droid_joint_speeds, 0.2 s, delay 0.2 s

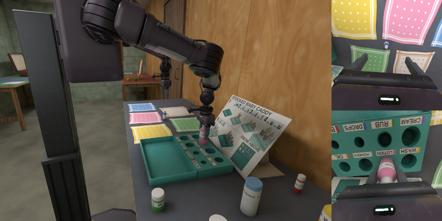R joints 70 11 -98 55 -69 -9 145, 540 -68 90, 0 0 -100, 18 98 0, 46. L joints 95 53 -118 75 -67 9 102, 532 400 202, 0 0 -100, 19 98 0, 110. Torso joints 862. Base. Camera 2 -699 493, 42 85 -32, 90 -44 1

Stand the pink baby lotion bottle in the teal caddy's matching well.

[-0.01, -0.03, -0.01, -0.05, 0.02, 0.01, -0.03, 0.63, 0.00, -0.01, 0.00, -0.02, 0.00, 0.01, 0.00, 0.00, 0.000, 0.000, 0.000, 0.00]
